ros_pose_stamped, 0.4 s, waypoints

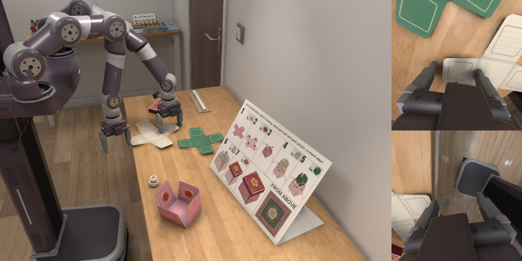R 273 -52 16, -1 -1 -100, -87 -49 1, 93. L 504 75 13, -1 0 -100, -88 -48 1, 93. Base. Camera 480 -1226 835, 9 83 -55, 99 -11 -1
right_pose: {position: {x: 0.2735, y: -0.0521, z: 0.0163}, orientation: {x: 0.862, y: -0.507, z: -0.003, w: 0.006}}
right_gripper: {position: 0.0928}
left_pose: {position: {x: 0.5037, y: 0.0750, z: 0.0130}, orientation: {x: 0.860, y: -0.510, z: -0.003, w: 0.002}}
left_gripper: {position: 0.0933}
base: {forward: 0.0000, left: 0.0000, turn_left: 0.000}

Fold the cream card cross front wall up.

right_pose: {position: {x: 0.2886, y: -0.0443, z: 0.0488}, orientation: {x: 0.862, y: -0.507, z: -0.002, w: 0.004}}
right_gripper: {position: 0.0935}
left_pose: {position: {x: 0.5031, y: 0.0746, z: 0.0097}, orientation: {x: 0.861, y: -0.509, z: -0.001, w: -0.002}}
left_gripper: {position: 0.0936}
base: {forward: 0.0000, left: -0.0001, turn_left: 0.000}
